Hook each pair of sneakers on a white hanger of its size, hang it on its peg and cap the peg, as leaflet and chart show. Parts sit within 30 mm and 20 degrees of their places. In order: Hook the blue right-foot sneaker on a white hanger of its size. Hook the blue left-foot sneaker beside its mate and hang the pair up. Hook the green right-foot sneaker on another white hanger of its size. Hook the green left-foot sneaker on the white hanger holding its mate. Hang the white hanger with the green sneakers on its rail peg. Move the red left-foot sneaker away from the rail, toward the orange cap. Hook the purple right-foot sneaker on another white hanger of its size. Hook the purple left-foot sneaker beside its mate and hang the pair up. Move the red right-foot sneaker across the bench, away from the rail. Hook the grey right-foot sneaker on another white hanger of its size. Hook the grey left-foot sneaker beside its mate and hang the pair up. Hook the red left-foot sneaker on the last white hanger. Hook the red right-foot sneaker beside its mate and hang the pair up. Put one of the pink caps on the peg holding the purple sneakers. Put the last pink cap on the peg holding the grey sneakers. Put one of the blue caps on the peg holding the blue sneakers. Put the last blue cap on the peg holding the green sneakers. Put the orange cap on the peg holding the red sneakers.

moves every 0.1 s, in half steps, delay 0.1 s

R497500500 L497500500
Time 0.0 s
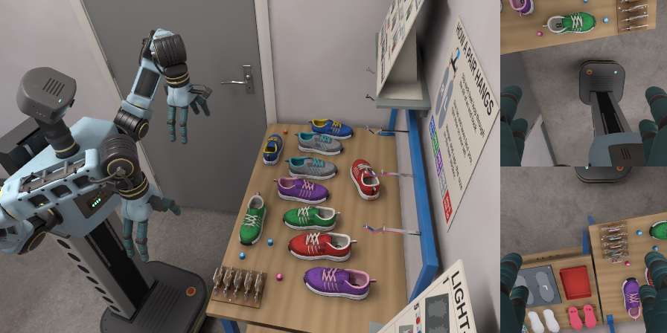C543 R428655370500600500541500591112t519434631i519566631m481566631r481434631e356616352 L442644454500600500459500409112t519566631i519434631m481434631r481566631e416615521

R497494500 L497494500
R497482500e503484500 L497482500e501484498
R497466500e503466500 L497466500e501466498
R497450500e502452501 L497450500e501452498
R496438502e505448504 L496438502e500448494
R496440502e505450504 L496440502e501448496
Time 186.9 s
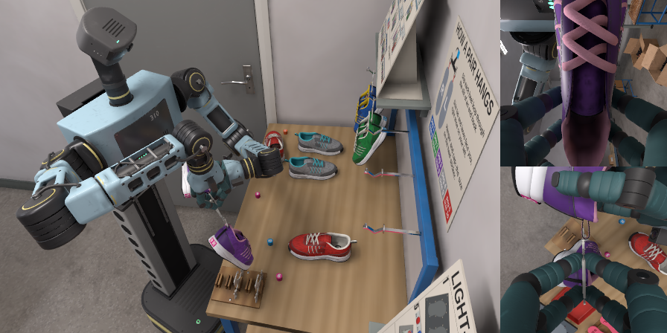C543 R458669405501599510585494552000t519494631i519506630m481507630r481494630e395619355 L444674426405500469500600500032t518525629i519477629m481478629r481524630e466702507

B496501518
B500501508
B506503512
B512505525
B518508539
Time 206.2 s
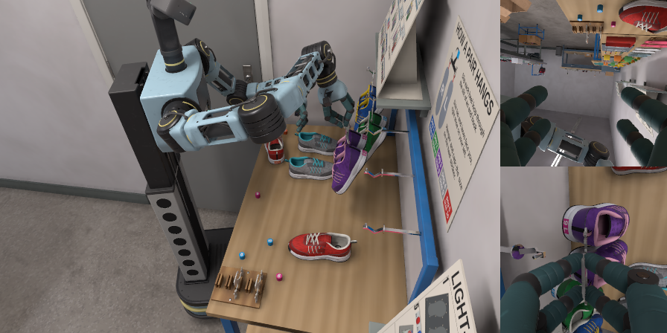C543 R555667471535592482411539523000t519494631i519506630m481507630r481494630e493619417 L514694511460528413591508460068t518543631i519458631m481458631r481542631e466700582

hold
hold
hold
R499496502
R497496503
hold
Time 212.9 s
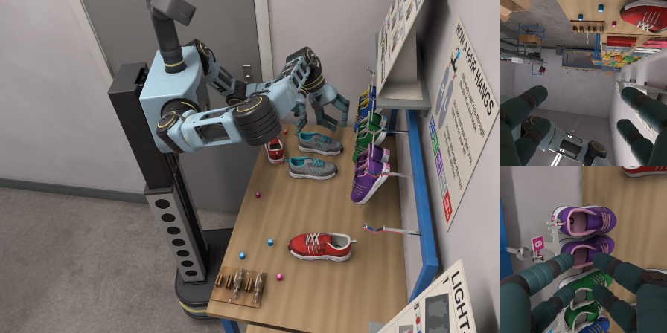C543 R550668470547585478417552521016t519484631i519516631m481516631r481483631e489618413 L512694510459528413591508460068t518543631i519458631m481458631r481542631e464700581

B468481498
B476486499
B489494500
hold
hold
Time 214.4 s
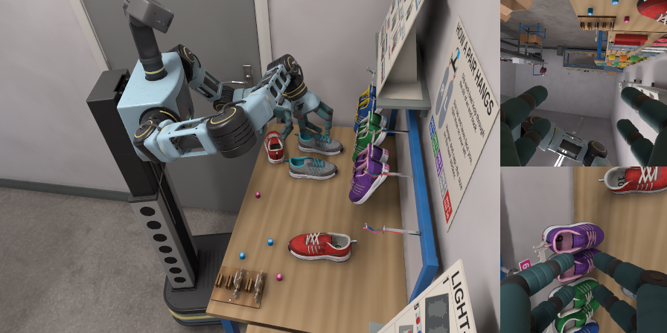C543 R537667462548585478417552521016t519484631i519516631m481516631r481483631e476618405 L499694502459528413591508460068t518543631i519458631m481458631r481542631e452700573

R500516487506510502500t500481500i500519500m500519500r500481500
R502534476512520505500t500470500i500530500m500530500r500470500
R501550464519530506500t500471500i500531500m500531499r500470500
R500572450525542508500r500479500
R498588441531552510500
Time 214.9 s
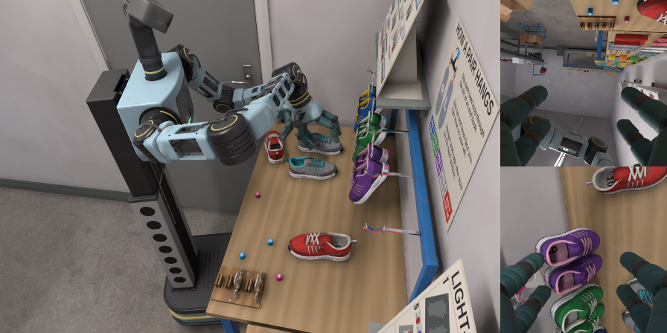C543 R537674457543588480420547537079t519452632i519546632m481546632r481454632e476621402 L499694502459528413591508460068t518543631i519458631m481458631r481542631e452700573

R496596436531560513500
R494598432529564512500e487546466
R493596431528566511500e483544465
R490594431528568511500e480544465
R489590430525568511500e481540470
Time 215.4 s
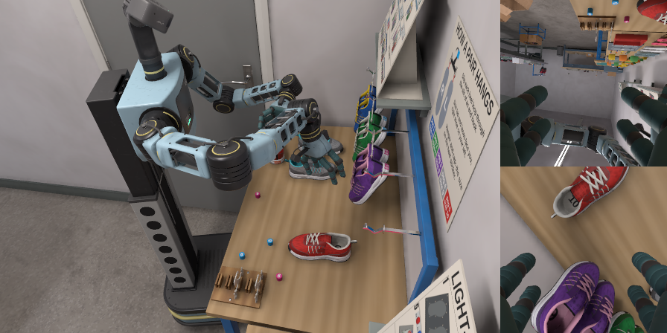C543 R536696442526595485445527579091t519447631i519554631m481553631r481447631e473632394 L499694502459528413591508460068t518543631i519458631m481458631r481542631e452700573

R490586428522568511500
R490584428522568511500
R491580430521566510500
R492574438519560508500
R496566446515554507500
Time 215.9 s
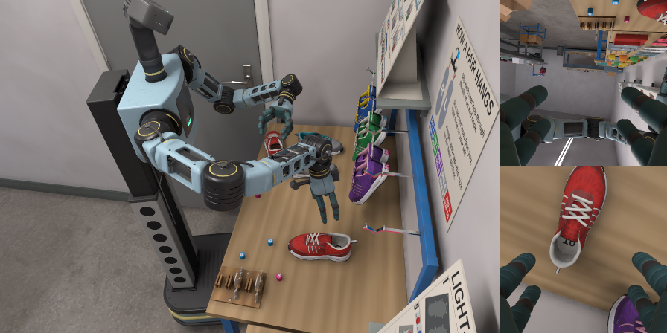C543 R534716426511599493492508599091t519447631i519554631m481553631r481447631e468641387 L499694502459528413591508460068t518543631i519458631m481458631r481542631e452701573

R500556460510544506500
R502548470509536505500
R503534484506524502500
R502524491504514501500
hold
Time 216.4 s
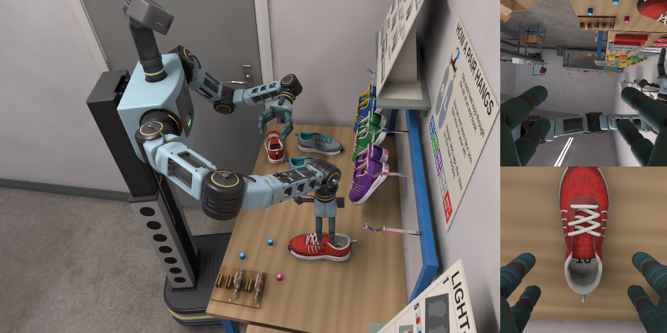C543 R535727419505600499522500598091t519447631i519554631m481553631r481447631e467647386 L499694502459528413591508460068t518543631i519458631m481458631r481542631e452701573

R500504500500502500500
hold
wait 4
R497498503
hold
hold
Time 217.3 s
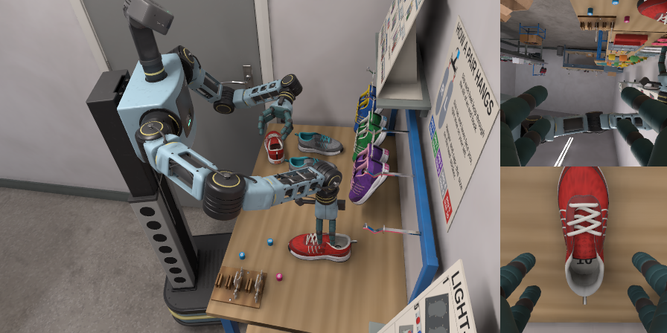C543 R535729419505600499524500597091t519447631i519554631m481553631r481447631e467648387 L499694502459528413591508460068t518543631i519458631m481458631r481542631e452701573

R499498502
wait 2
R500504500
R504512498
R513526498500500494500
R521540497498500490500
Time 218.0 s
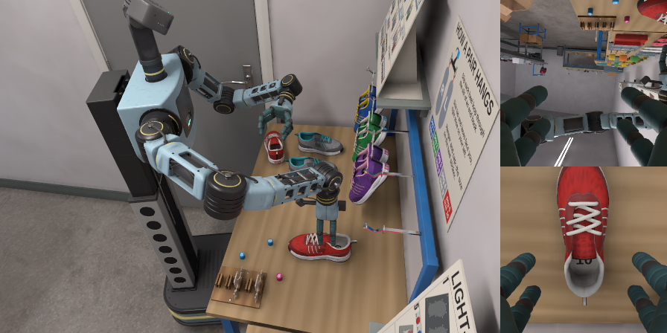C543 R536730418505600499524500597091t519447631i519554631m481553631r481447631e468648387 L499694502459528413591508460068t518543631i519458631m481458631r481542631e452701573

R528552495496500486500
R532560496496498483500
R528564495496498483500
R521562497497500485500
R513554498
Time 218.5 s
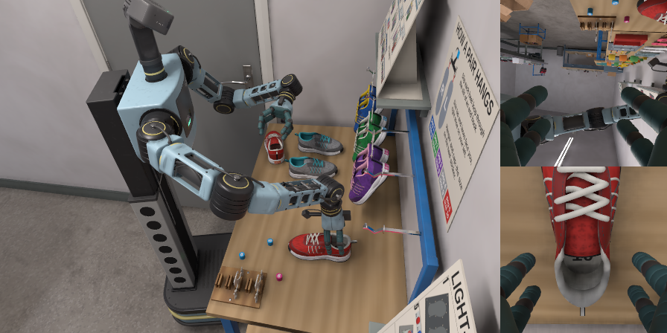C543 R543743417515599497523500597091t519447631i519554631m481553631r481447631e471654391 L499694502459528413591508460068t518543631i519458631m481458631r481542631e452701573

R507542498498500493500t500504500i500495500m500494501r500504500
R503530497
R500520500t500504500i500495500m500494500r500504500
Rt500504500i500495500m500496500r500504500
Rt500501500i500498500m500499500r500501500
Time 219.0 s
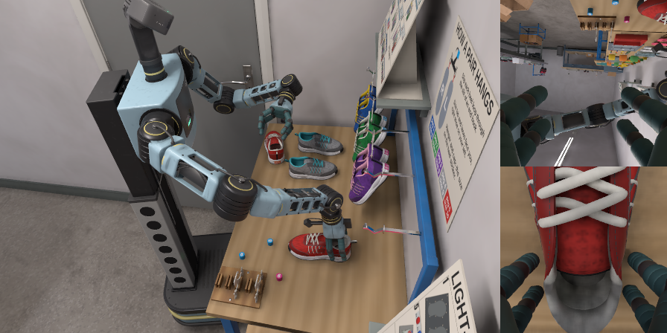C543 R544751417518598496523500597082t519451631i519549631m481548631r481451631e472659394 L499694502459528413591508460068t518543631i519458631m481458631r481542631e452701573

Rt500509500i500486500m500488500r500513500
Rt500504500i500495500m500496500r500504500
Rt500511500i500488500m500489500r500511500
Rt500511500i500488500m500489500r500511500
Rt500512500i500488500m500489500r500511500
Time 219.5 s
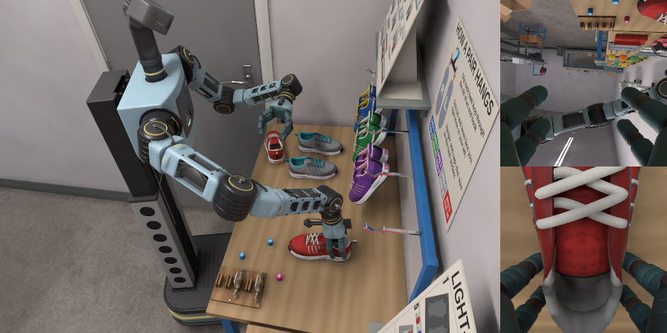C543 R544751417519598496523500597062t519461631i519539631m481538631r481461632e472659394 L499694502459528413591508460068t518543631i519458631m481458631r481542631e452701573

Rt500498500i500501500r500499500
Rt500510498i500483497m500484497r500516497
Rt500522495i500466490m500468490r500533490
Rt500531491i500455483m500458483r500545482
hold
Rm500462483
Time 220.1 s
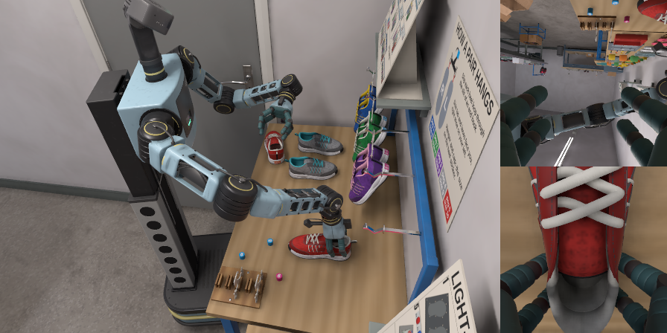C543 R545751417519598496523500597050t519467630i519533631m481530631r481468631e472659394 L499694502459528413591508460068t518543631i519458631m481458631r481542631e452701573

Rt500522493i500462484r500536484
Rt500520494m500467484r500534485
Ri500467485m500469485
hold
hold
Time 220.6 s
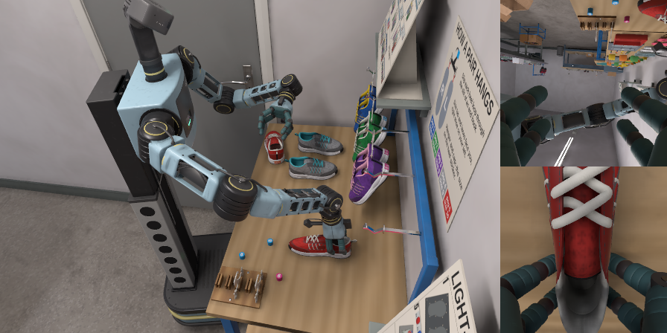C543 R545751417519598496523500597035t518473629i519525630m481523629r481475629e472659394 L499694502459528413591508460068t518543631i519458631m481458631r481542631e452701573

R497488500
R496474502e501484496
R490454512e499472489
R481436526
R462432554
R447436578
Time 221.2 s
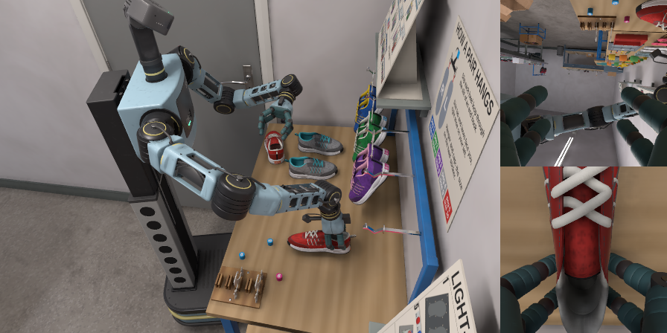C543 R543745418519598496523500597035t518474629i519525630m481523629r481475629e471655392 L499694501459528413591508460068t518543631i519458631m481458631r481542631e452701573

R441442589
R442448584
R449454569
R458462553
R470478535
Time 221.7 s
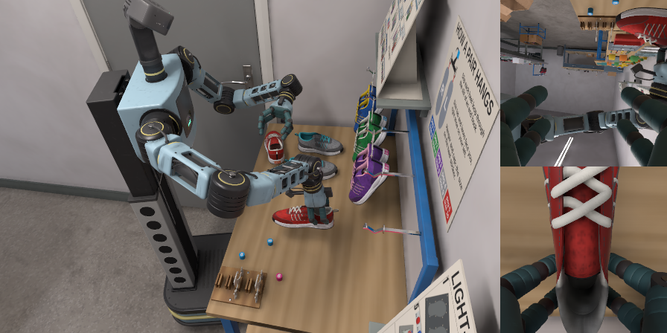C543 R532732435520598495523500597035t518474629i519525630m481523629r481475629e470649389 L499694502459528413591508460068t518543631i519458631m481458631r481542631e452701573

R480492520
hold
hold
hold
R497504500e503494503
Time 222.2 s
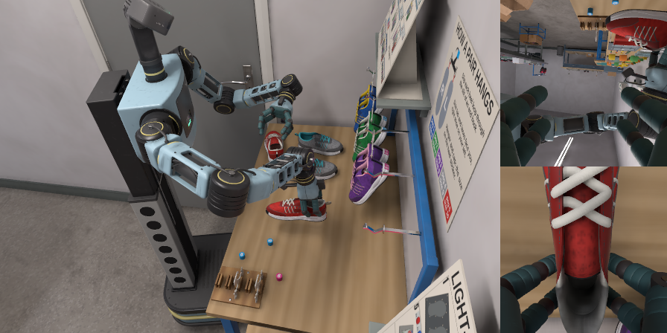C543 R528730440519598495523500597035t518474629i519525630m481523629r481475629e470649389 L499694502459528413591508460068t518543631i519458631m481458631r481542631e452701573

R497512500
R497526500
R499540502
R497554503
R497562503
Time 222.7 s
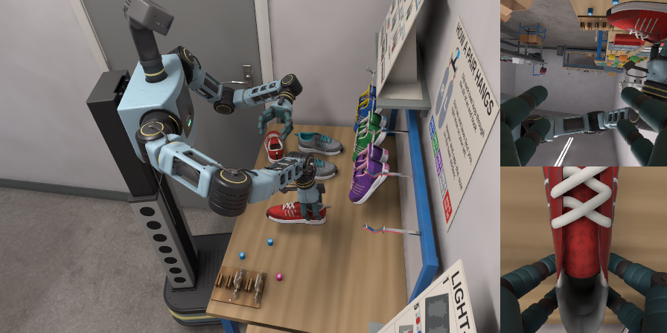C543 R528736440519598496523500597035t518474629i519525630m481523629r481475629e471649390 L499694502459528413591508460068t518543631i519458631m481458631r481542631e452701573

R496560502
R497554500i499469486m499471487r499533486
R497544500
R497534500
R497522500
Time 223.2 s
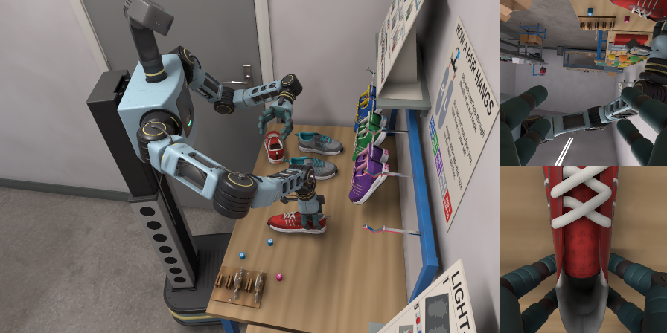C543 R528749440519598495523500597035t518474629i519525630m481523629r481475629e473656393 L499694502459528413591508460068t518543631i519458631m481458631r481542631e452701573

R497514500
hold
Rt501514497i499475491m499477491r499525491
Rt500505499i500491498m500492498r500509498
Rt500499500i500501500m500501500r500499500
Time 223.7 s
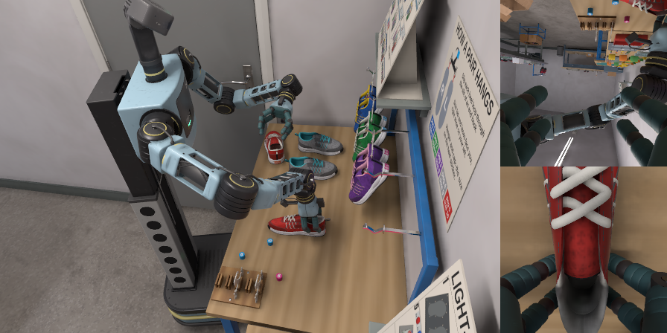C543 R528751440519598496523500597036t518473629i519525630m481523629r481474630e473658394 L499694502459528413591508460068t518543631i519458631m481458631r481542631e452701573

Rt500497500i500503500m500503500r500497500
Rt500496500i500504500m500504500r500496500
Rt500483501i500518501m500520501r500483501
Rt501478501i500523500m500526500r500477500
Rt501486500i500516500m500518500r500484500
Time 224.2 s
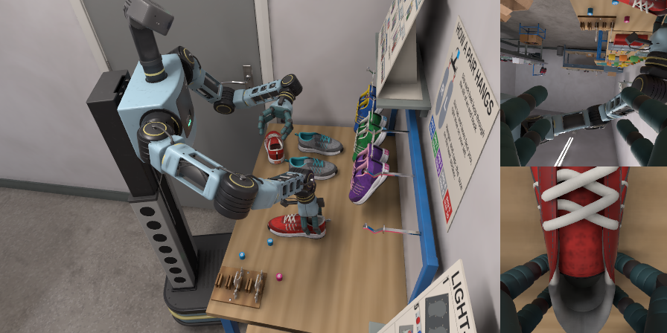C543 R528751440519598496523500597060t518460631i519537631m481536631r481463631e473658394 L499694502459528413591508460068t518543631i519458631m481458631r481542631e452701573

Rt500496500i500507500m500507500r500493500
Ri500501500
Rr500501500
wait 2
R497490500
R497480500
R497460500
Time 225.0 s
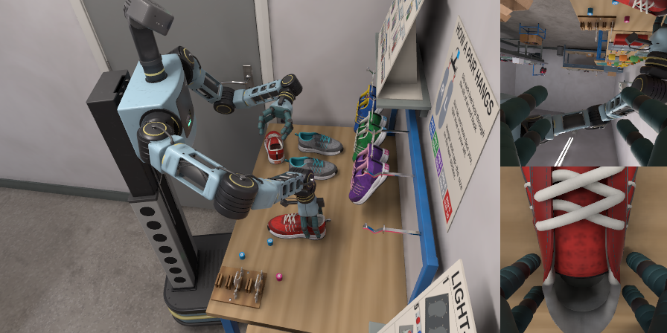C543 R528751440519598496523500597080t518452631i519548631m481548631r481453631e473657394 L499694502459528413591508460068t518543631i519458631m481458631r481542631e452701573

R498442499e498470490
R499426502
R499422502
R497428500
R498440499
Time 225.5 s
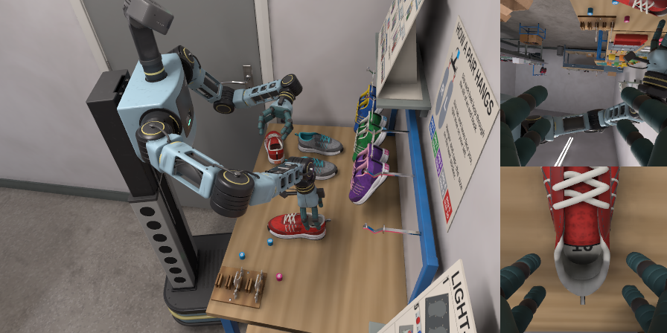C543 R528738440519598496523500597080t518452631i519548631m481548631r481453631e471651391 L499694502459528413591508460068t518543631i519458631m481458631r481542631e452701573

R498456499
R499472502
hold
R499494502
hold
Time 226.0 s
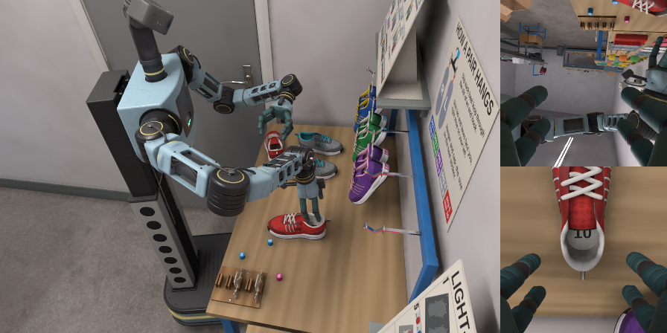C543 R528729440519598496523500597080t518452631i519548631m481548631r481453631e470648389 L499694502459528413591508460068t518543631i519458631m481458631r481542631e452701573

hold
B501498495
B504494482
B508488465
B511482451
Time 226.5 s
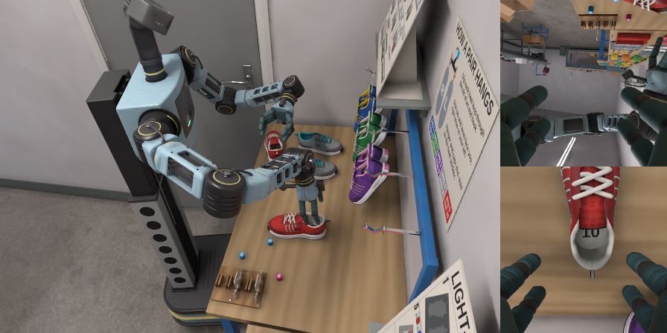C543 R527728435519598494527500596080t518452631i519548631m481548631r481453631e468648386 L500694497456528415590507456068t518543631i519458631m481458631r481542631e455701571

B513478443
B513478442
B512481448
B509487462
B504493480
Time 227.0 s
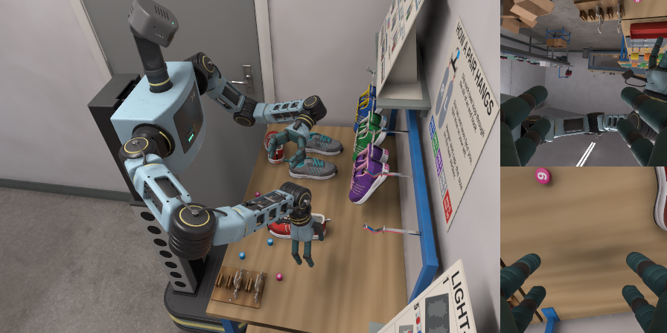C543 R518729398517598492545500589080t518452631i519548631m481548631r481453631e451648364 L505694464440528425579508439068t518543631i519458631m481458631r481542631e475701547

hold
hold
hold
hold
hold
